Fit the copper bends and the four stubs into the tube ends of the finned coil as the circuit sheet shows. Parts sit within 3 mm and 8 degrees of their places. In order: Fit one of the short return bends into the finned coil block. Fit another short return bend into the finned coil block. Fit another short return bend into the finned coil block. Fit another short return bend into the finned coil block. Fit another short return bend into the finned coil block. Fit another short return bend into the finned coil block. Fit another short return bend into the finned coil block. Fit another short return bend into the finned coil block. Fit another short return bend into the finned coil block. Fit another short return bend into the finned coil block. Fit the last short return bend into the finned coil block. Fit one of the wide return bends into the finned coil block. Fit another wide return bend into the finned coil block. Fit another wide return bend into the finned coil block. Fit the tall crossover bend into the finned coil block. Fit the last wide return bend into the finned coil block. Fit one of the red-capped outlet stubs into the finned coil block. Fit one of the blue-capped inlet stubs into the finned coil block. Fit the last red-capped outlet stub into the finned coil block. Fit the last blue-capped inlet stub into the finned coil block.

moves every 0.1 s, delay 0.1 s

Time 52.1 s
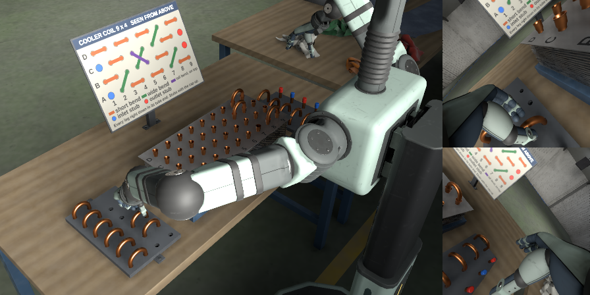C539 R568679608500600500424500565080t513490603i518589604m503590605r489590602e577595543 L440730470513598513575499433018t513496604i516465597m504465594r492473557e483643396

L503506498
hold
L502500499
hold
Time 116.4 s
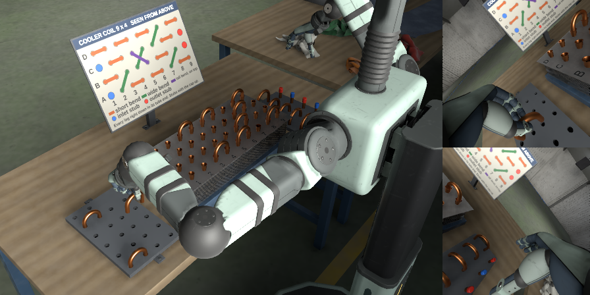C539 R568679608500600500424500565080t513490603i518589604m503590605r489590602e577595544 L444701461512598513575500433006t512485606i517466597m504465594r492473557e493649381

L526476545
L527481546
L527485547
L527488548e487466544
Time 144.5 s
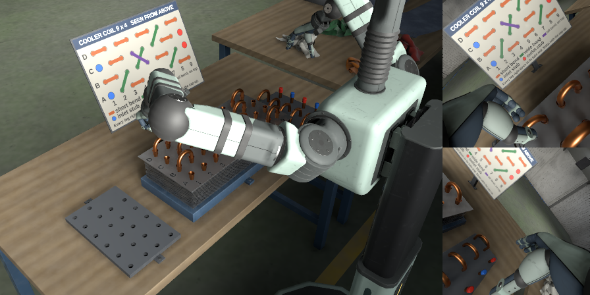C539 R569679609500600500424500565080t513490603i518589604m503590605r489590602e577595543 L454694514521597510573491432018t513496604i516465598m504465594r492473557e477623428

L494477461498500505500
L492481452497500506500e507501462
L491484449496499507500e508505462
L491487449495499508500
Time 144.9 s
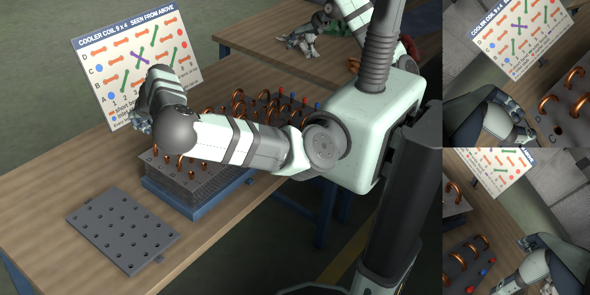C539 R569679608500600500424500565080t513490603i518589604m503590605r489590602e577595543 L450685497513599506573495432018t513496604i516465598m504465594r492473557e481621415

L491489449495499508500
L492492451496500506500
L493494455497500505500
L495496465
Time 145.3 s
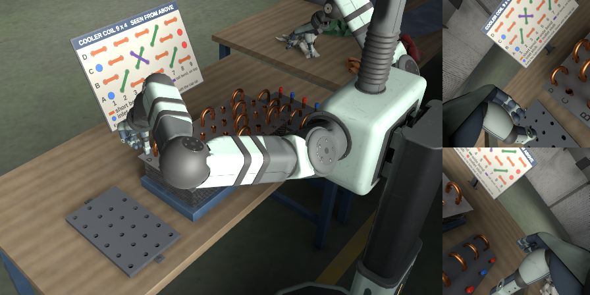C539 R569679608500600500424500565080t513490603i518589604m503590605r489590602e577595543 L446681476503600501574498433018t513496604i516465598m504465594r492473557e486626398

L497497477498500501500
L499499489
L501499497
hold
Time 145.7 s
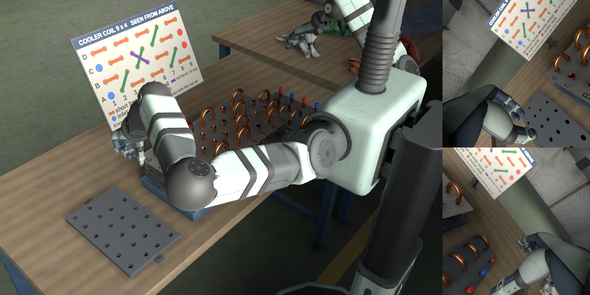C539 R568679608500600500424500565080t513490603i518589604m503590605r489590602e577595543 L444680467501600499574498433018t513496604i516465598m504465594r492473557e488631390

hold
hold
hold
hold
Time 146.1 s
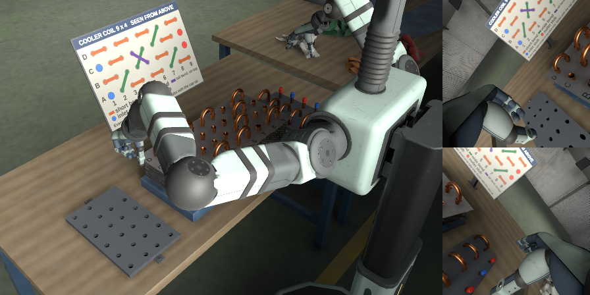C539 R569679608500600500424500565080t513490603i518589604m503590605r489590602e577595543 L444680467501600499574498433018t513496604i516465598m504465594r492473557e488631390

R502499499
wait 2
R501500500
hold
Rt500512501i500499500m500488500r500492501
Ri501490503m500485501r499485503
Rt500512500i502485503m499487501r498484502
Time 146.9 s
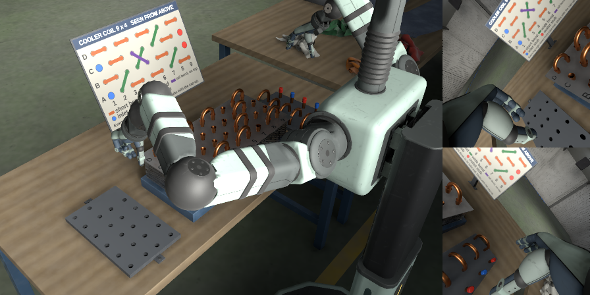C539 R569679608500600500424500565080t513492604i518589604m503587605r489588602e577595543 L444680467501600499574498433018t513496604i516465598m504465594r492473557e488631390

Rt500506500i502484503m499485499r497484501
Ri501484502m500485498r499485500
Ri500484500m500485497r501485498
Ri499484499m501486496r502485497
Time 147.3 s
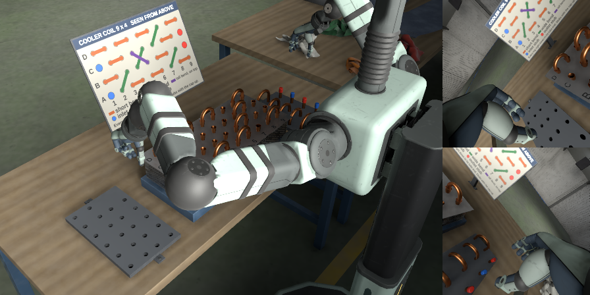C539 R569679608500600500424500565052t513504605i520571608m503567605r487568605e577595543 L444680467501600499574498433018t513496604i516465598m504465594r492473557e488631390

Ri498485498m501487496r502486496
Ri498485497m501488496r502486495
Ri499486496m500489496r502487494
Rm500490496r501488493
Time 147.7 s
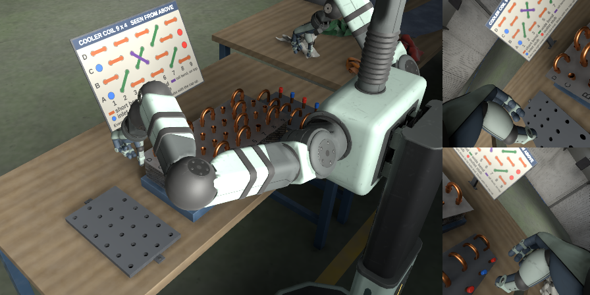C539 R569679608500600500424500565033t513505605i518551607m504550600r489549600e577595543 L444680467501600499574498433018t513496604i516465598m504465594r492473557e488631390

Ri500494497m500490496r501488492
Ri499496497m501491496r501489492
Ri499496497r501490491 B500504500
Ri500496497r501491490 B502515500
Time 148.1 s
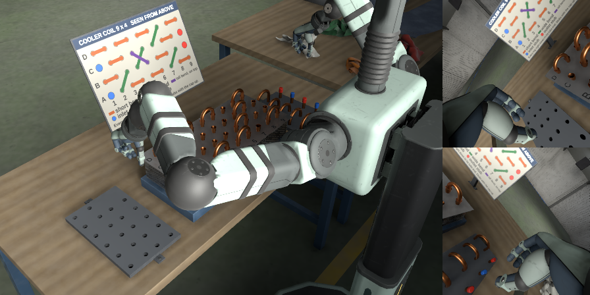C539 R569679608500600500424500565021t513505605i517540602m504538596r491533591e577595543 L444680467501600499574498433018t513496604i516465598m504465594r492473557e488631390

Ri500496497r502492490 B504529500
Ri500497497r501494491 B505541500
R494497494501500499500r501497493 B506546500
Rr500499494 B506543500
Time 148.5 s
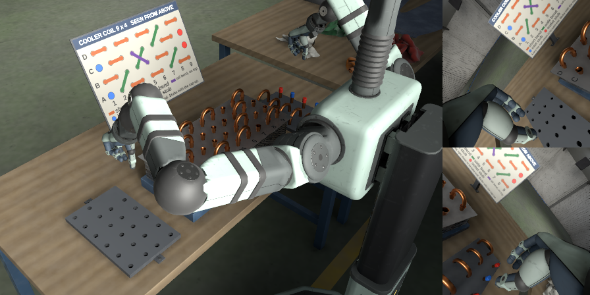C539 R562680602499600499424500565017t513505605i517535598m504535594r493523578e569595536 L438679461501600498574498433018t513496604i516465598m504465594r492473557e480631383

Rr500500495 B504534500
R507502504r500500495 B502520500
Rr500500495
Rr500501495
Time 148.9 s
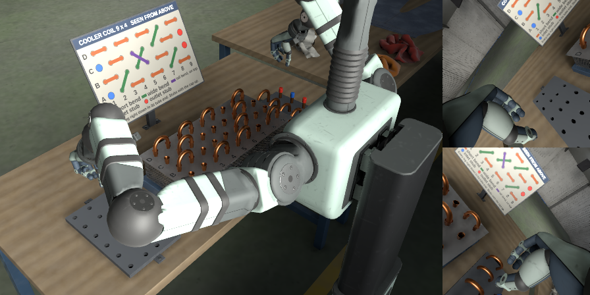C539 R548679590501600500424500565017t513505605i517535597m504535594r493522571e558595526 L424681449502600499574498433018t513496604i516465598m504465594r492473557e469631374

Rr500501496
Rr500501496
Rr500501496
Rr500502496
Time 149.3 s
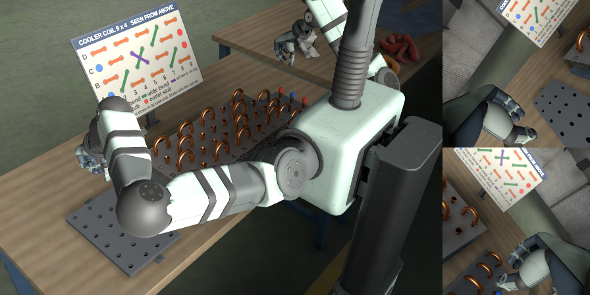C539 R551680592500600500424500565017t513505605i517535597m504535594r493523565e558595526 L426679451501600499574498433018t513496604i516465598m504465594r492473557e469631374

Rr500502496
Rr499502496
Rr499502496 L503498502500500501500
Rr499502497
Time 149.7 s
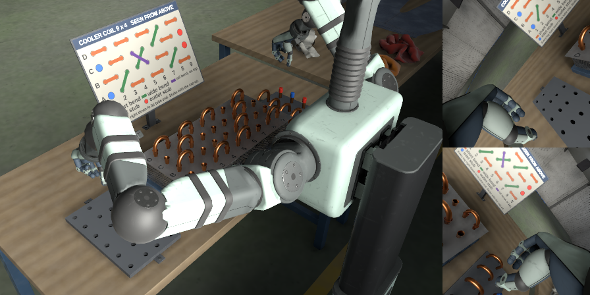C539 R549679591500600500424500565017t513505605i517535597m504535594r493525560e558595526 L425680450501600499574498433018t513496604i516465598m504465594r492473557e469631373

R502500499t500498500r500501499 L501500499500500500500
R507503496r500501499
R515508495
R525519494498500502500
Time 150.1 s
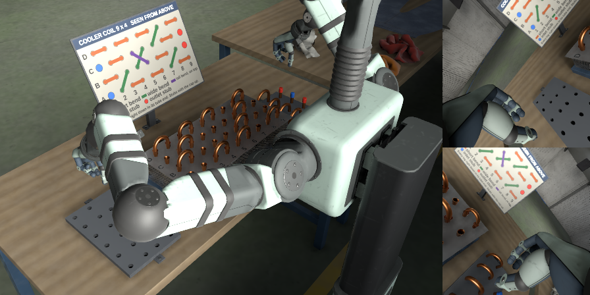C539 R551680591500600500424500565018t513504605i517535597m504535594r492527557e558595527 L425680450501600499574499433018t513496604i516465598m504465594r492473557e469631374

R532531492496500503500
R533541493495501504500 L503498501
R529546493494501504500
R525549493494501504500
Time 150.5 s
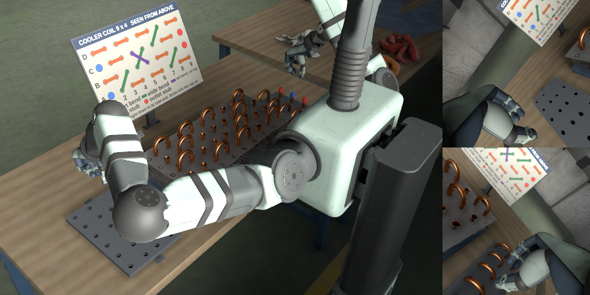C539 R562692588496600495424500565019t513503605i517535597m504535594r492528556e565598538 L425680450501600499574499433018t513496604i516465598m504465594r492473557e469631373

R523550494494500504500e524535543
R519549495495500504500e522539538
R515546496496501503500
R509535498498501502500
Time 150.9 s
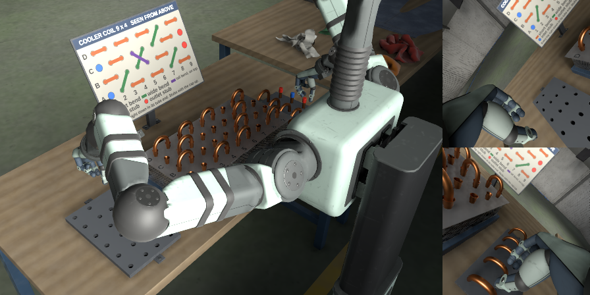C539 R571713585491599487424502565019t513503605i517535597m504535594r492528556e576611555 L425680450501600499574499433018t513496604i516465598m504465594r492473557e469631373

R504523499
R501511498
hold
hold
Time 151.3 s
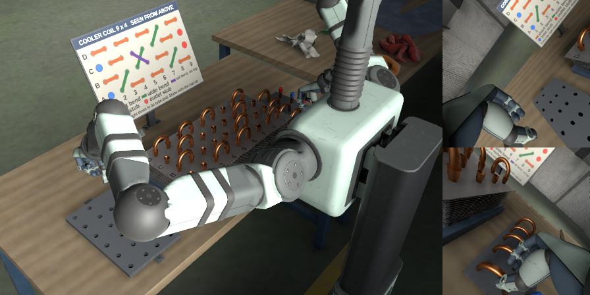C539 R573724585489598485425502566019t513503605i517535597m504535594r492528556e580620561 L426680451501600499574499433018t513496604i516465598m504465594r492473557e469631373

hold
hold
hold
R500500500
hold
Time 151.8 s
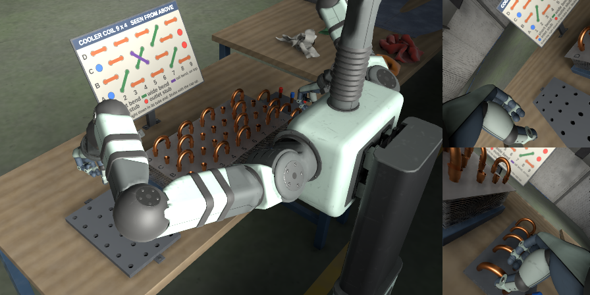C539 R573724585489598485425502566019t513503605i517535597m504535594r492528556e580620561 L426680450501600499574499433018t513496604i516465598m504465594r492473557e469631373

hold
hold
R501502497
R501505496500499501500
R501509496
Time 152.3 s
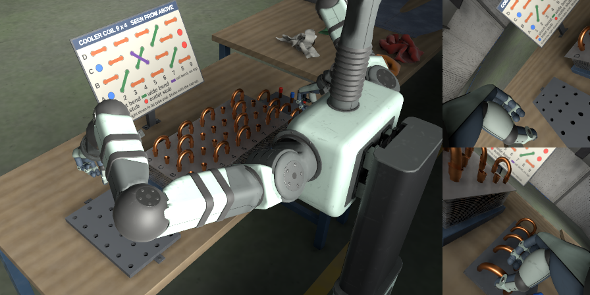C539 R573725584489598485425501566019t513503605i517535597m504535594r492528556e580621562 L425680450501600499574499433018t513496604i516465598m504465594r492473557e469631373

R501510498
R502509498
R503506498
hold
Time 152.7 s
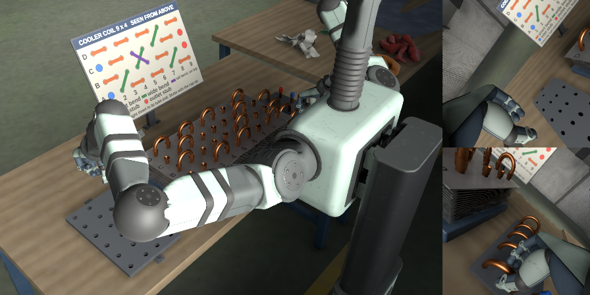C539 R573729583488598485424501566019t513503605i517535597m504535594r492528556e581624563 L425680450501600499574499433018t513496604i516465598m504465594r492473557e469631373

R501500499
hold
hold
Rt500510500
Rt499513500
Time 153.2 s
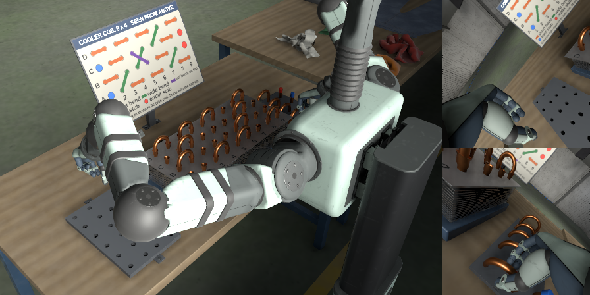C539 R573729583488598485424501565019t513503605i517535597m504535594r492528556e581625564 L425680450501600499574499433018t513496604i516465598m504465594r492473557e469631373

Rt499513500
Rt500510500
Rt501509500
Rt501509500
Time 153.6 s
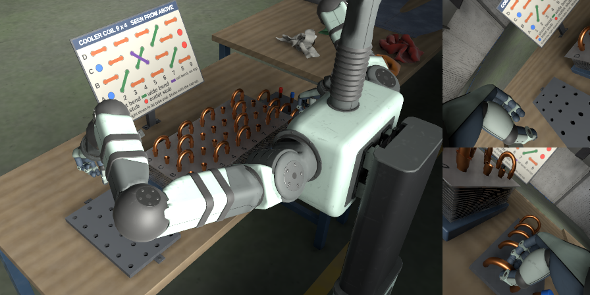C539 R573729583488598485424501565008t512515605i517535597m504535594r492528556e581625564 L425680450501600499574499433018t513496604i516465598m504465594r492473557e469631373

Rm500499499
Rt500509499i500498499m501497498
Rt500511499i500497499m501496497
Rt500512498i499496497m500496496
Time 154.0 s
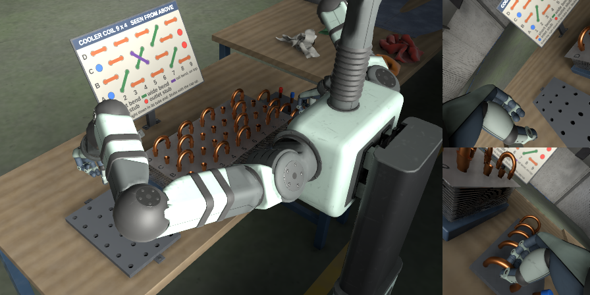C539 R573729583488598485424501565007t512517606i517536598m504536595r492528556e581625564 L426680450501600499574499433018t513496604i516465598m504465594r492473557e469631374

hold
hold
R501494499t501504499i499499499m500498499
R501487499t502506499i499498499m500497499
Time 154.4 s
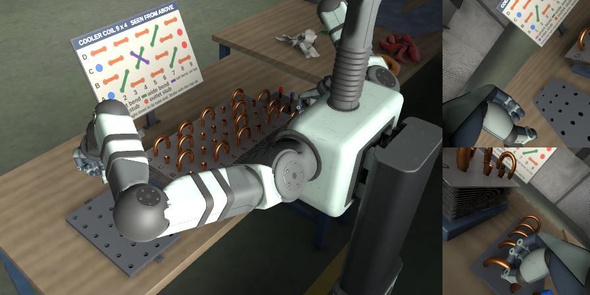C539 R573729583488598485424501565006t511517606i519535598m504536594r492528556e581625564 L425680450501600499574499433018t513496604i516465598m504465594r492473557e469631374

R500477499t503507499i498497499
R500469498500499500500t503510498
R498458496500497500500t502512498m500497498
R495451494500495500500t500513498i500496498
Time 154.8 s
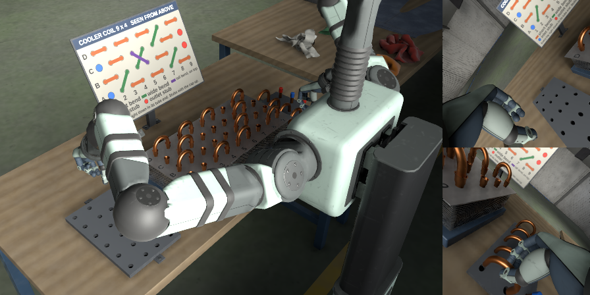C539 R573720583488598485424501565006t514516605i517536598m504535595r492528556e580617560 L426680450501600499574499433018t513496604i516465598m504465594r492473557e469631373

R490448489500494500500
R485450485500493501500e494460465
R480455480500492501500e492463462
R476460475500492500500
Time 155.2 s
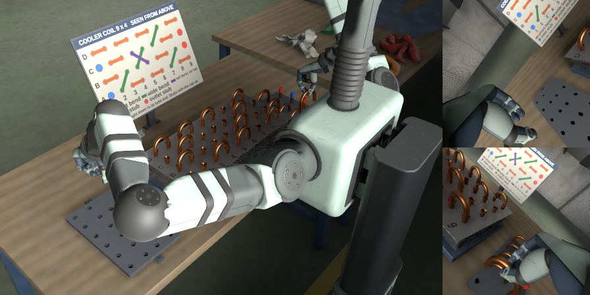C539 R569699579489598484419500558005t514517605i516536599m504535595r492528556e577601547 L425680450501600499574499433018t513496604i516465598m504465594r492473557e469631373

R471466471499491500500
R467472468499491501500
R465478465500491501500
R464483464500491500500
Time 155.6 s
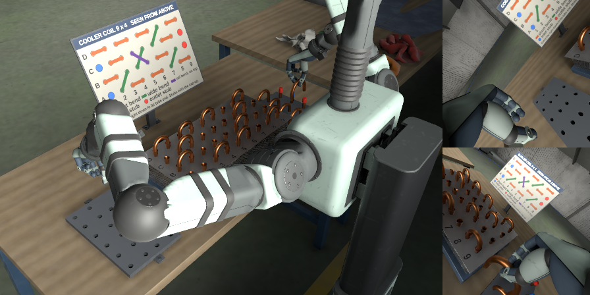C539 R557685567491598483412500548005t514517605i516536599m504535595r492528556e570590530 L425680450501600499574499433018t513496604i516465598m504465594r492473557e469631374

R463487463499490500500e485492461
R463490463499490501500e488494463
R463492463500490501500e491496465
R463494463500490501500e494496466
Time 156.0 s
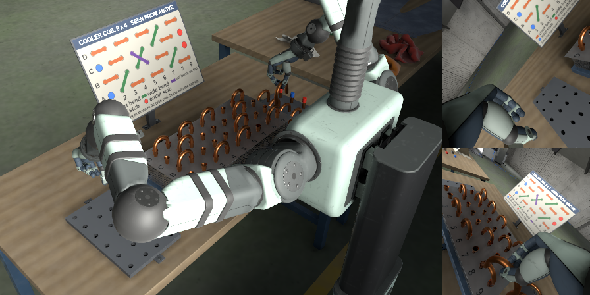C539 R541679551494598482406501535005t514517605i516536599m504535595r492528556e563586512 L425680450501600499574499433018t513496604i516465598m504465594r492473557e469631374

R463496463500490501500e501495471
R463498463500490501500e506495476
R462498463500491501500e508495482
R463499463500491501500e508495488
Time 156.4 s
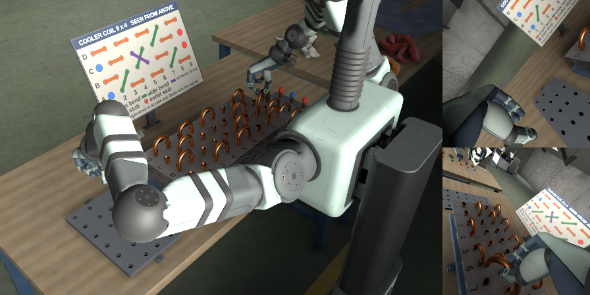C539 R524678535496598481402500521005t514517605i516536599m504535595r492528556e563584499 L425680450501600499574499433018t513496604i516465598m504465594r492473557e469631374

R463500463500491501500e507496494
R462502462500491500500e505498500
R462503462500492500500e501500505
R463505463500492501500e496503509
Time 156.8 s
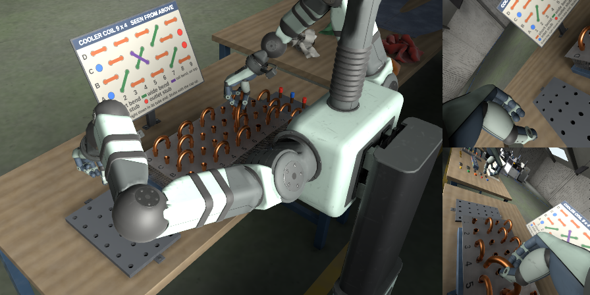C539 R508678519499598481400500508005t514517605i516536599m504535595r492528556e566583496 L425680450501600499574499433018t513496604i516465598m504465594r492473557e469631374

R464508463500493501500e490506513
R465512464500493501500e485509517
R470517470500495501500e480512519
R478521478500496501500e479515520
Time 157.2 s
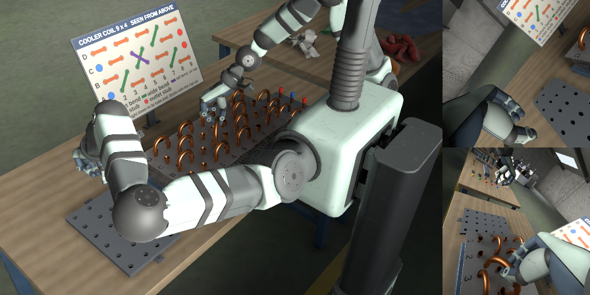C539 R492682503500598480400500497005t514517605i516536599m504535595r492528556e562585501 L425680450501600499574499433018t513496604i516465598m504465594r492473557e469631374

R488520488e483514520
R497517496e489511518
R502509500e494507511
R503503500
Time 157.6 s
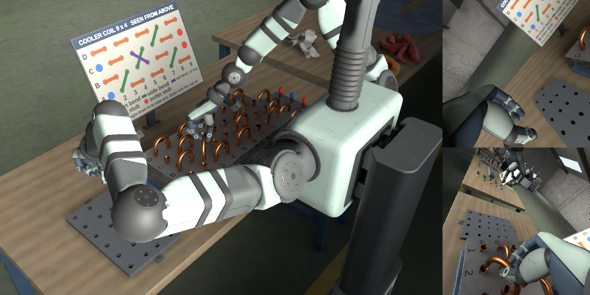C539 R485691496500598480400499493005t514517605i516536599m504535595r492528556e555590509 L425680450501600499574499433018t513496604i516465598m504465594r492473557e469631374

hold
hold
R501499501499497501500e500504514
R501499502497493503500e502507528
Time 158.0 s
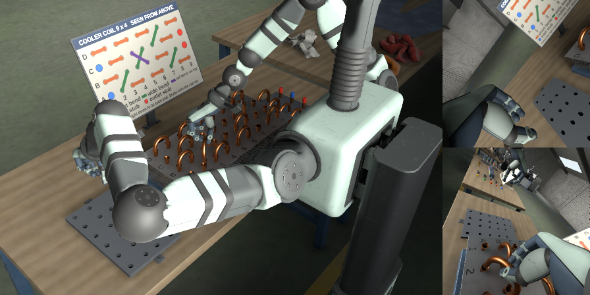C539 R485692496500598480400499493005t514517605i516536599m504535595r492528556e555590509 L425680450501600499574499433018t513496604i516465598m504465594r492473557e469631374

R501499503496491504500
R500499502496490504500
R500499501496490504500
R500499500497491504500
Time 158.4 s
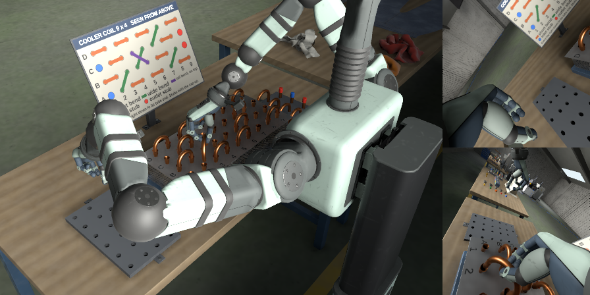C539 R485691497498597475402493482005t514517605i516536599m504535595r492528556e556593520 L425680451501600499574499433018t513496604i516465598m504465594r492473557e469631374

R501499500498495502500
hold
hold
hold
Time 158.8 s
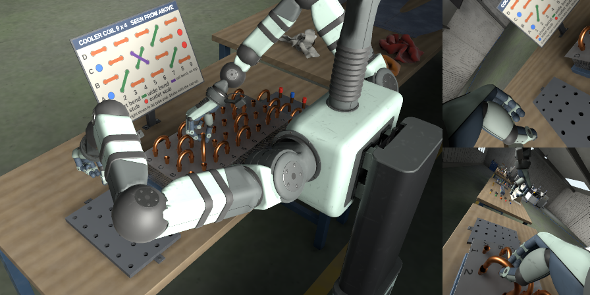C539 R484691497497596472404490474005t514517605i516536599m504535595r492528556e555596524 L425680450501600499574499433018t513496604i516465598m504465594r492473557e469631373

hold
hold
R502499500
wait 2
R502503500501499501500
R502507500503499501500
R501507500
R501506499
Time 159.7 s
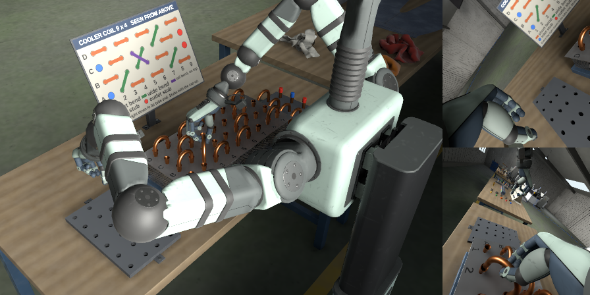C539 R485693497497596474404489473005t514517605i516536599m504535595r492528556e555596523 L425680450501600499574499433018t513496604i516465598m504465594r492473557e469631374

R502506500
R502506500
R502506500
R501506500
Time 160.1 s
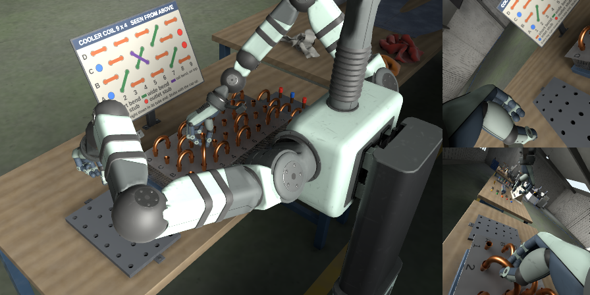C539 R485696497497597474404490473005t514517605i516536599m504535595r492528556e553597524 L425680450501600499574499433018t513496604i516465598m504465594r492473557e469631374

R500504500500500497500
R499502500500500494500
hold
R501499500
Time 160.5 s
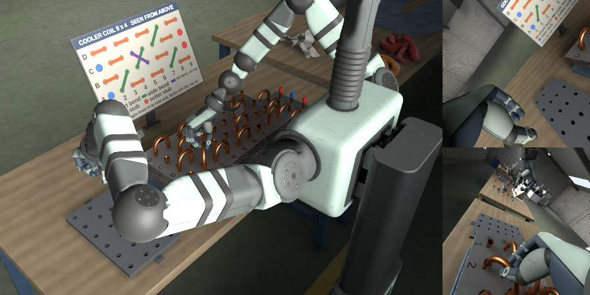C539 R484698497501597474404494473005t514517605i516536599m504535595r492528556e551599523 L425680450501600499574499433018t513496604i516465598m504465594r492473557e469631374

hold
hold
Rt498494500i501498499m500500499
Rt499487500
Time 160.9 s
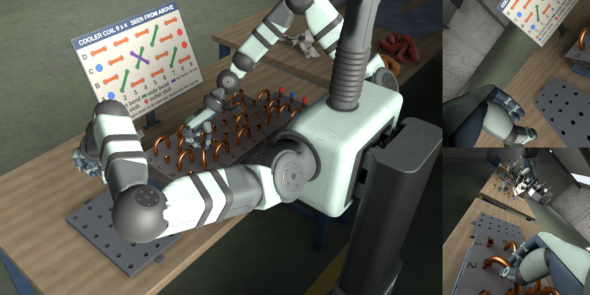C539 R484698497502597474404495473005t514517605i516536599m504535595r492528556e551599523 L425680450501600499574499433018t513496604i516465598m504465594r492473557e469631374

Rm500500498
Rt500488499i500499499
R501500500t500492499m500500501
Rt500497499m500500501
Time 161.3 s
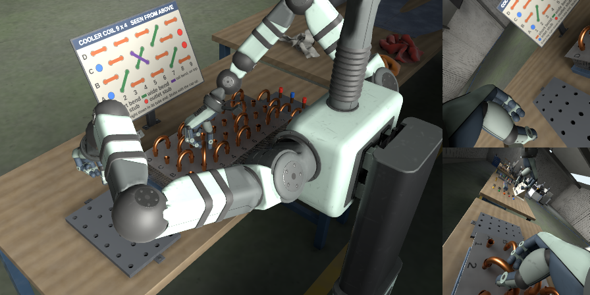C539 R484698497502597474404495473017t513505605i517534598m504535593r492528556e551599523 L425680450501600499574499433018t513496604i516465598m504465594r492473557e469631374

hold
Rt500502500
Rt500502500
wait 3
R502491500
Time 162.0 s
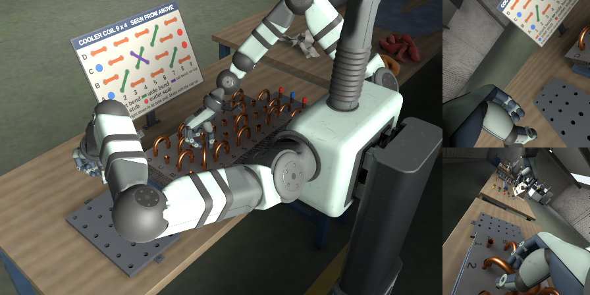C539 R484698497502597474404495473018t513503605i517534597m504535594r492528556e551599523 L425680450501600499574499433018t513496604i516465598m504465594r492473557e469631374

R503484501
R506482505
R510486511500501500500
R518491525500504500500
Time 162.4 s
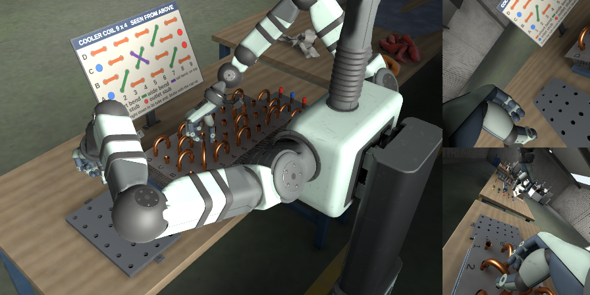C539 R485692498502597475404495473018t513504605i517534597m504535594r492528556e554596522 L425680450501600499574499433018t513496604i516465598m504465594r492473557e469631374

R526496536500507500500
R531498543500509499500
R533500545501510499500
R533502545501511499500
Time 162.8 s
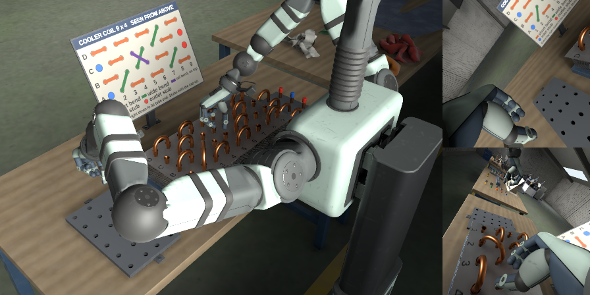C539 R495690514500597475401496484018t513504605i517534597m504535594r492528556e564592528 L425680450501600499574499433018t513496604i516465598m504465594r492473557e469631374

R533503545501512499500
R533504545501513499500
R533505545501513499500
R534506545500514499500
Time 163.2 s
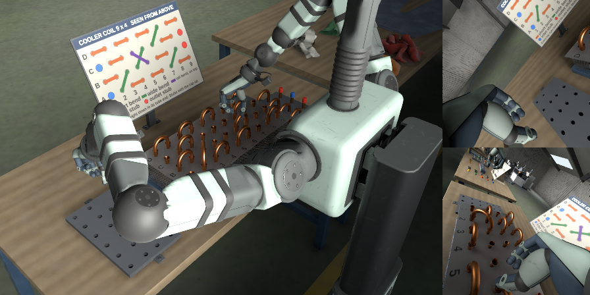C539 R508692534497597476400497502018t513504605i517534597m504535594r492528556e575591536 L425680450501600499574499433018t513496604i516465598m504465594r492473557e469631373

R534506545500514499500
R533507545501514498500
R533508544501515498500
R532510544501515499500
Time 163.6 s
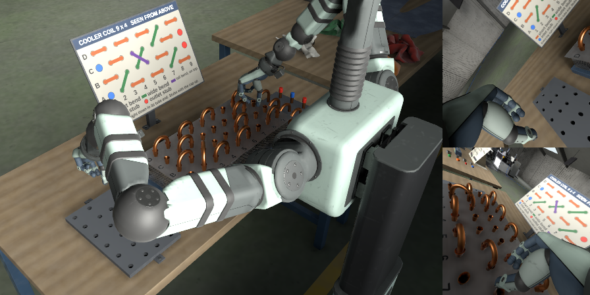C539 R522695553494597478403499523018t513504605i517534597m504535594r492528556e586592542 L425680450501600499574499433018t513496604i516465598m504465594r492473557e469631373

R532511544501514499500
R532512544501514499500
R532513544501514499500
R532516543501513499500
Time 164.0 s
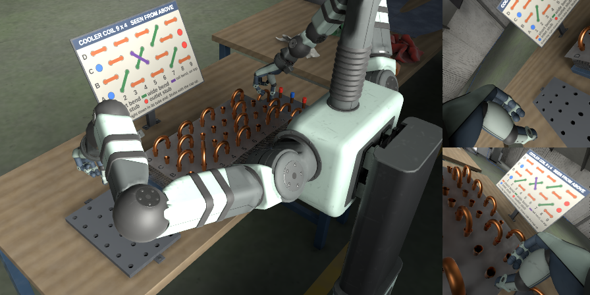C539 R535700572490598481410499543018t513504605i517534597m504535594r492528556e595596547 L425680450501600499574499433018t513496604i516465598m504465594r492473557e469631373

R531519542500512499500
R530523541500512499500
R528527539501511499500
R524531532501510499500
